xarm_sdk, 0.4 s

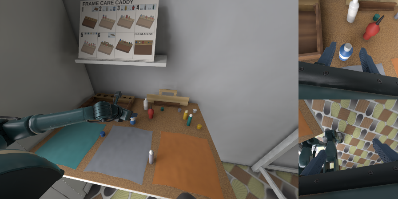R 255 -352 180, 0 1 -100, 0 -100 -1, 110. L 502 265 89, 75 -13 -64, -18 -98 -1, 56. Base. Head 18 33. Camera 114 28 473, 80 26 -55, 31 -95 0
right.set_servo_cartesian([255.2, -351.9, 180.4, -179.6, 0.1, -0.1])
right.set_gripper_position(850)
left.set_servo_cartesian([501.7, 265.1, 89.5, -179.4, -50.0, -10.9])
left.set_gripper_position(429)
base.move(0.0, 0.0, 0.0)
head.move(18.0, 33.1)

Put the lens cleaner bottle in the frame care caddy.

right.set_servo_cartesian([255.2, -351.9, 180.3, -179.6, 0.1, -0.1])
left.set_servo_cartesian([511.9, 263.9, 57.6, -179.3, -50.0, -10.8])
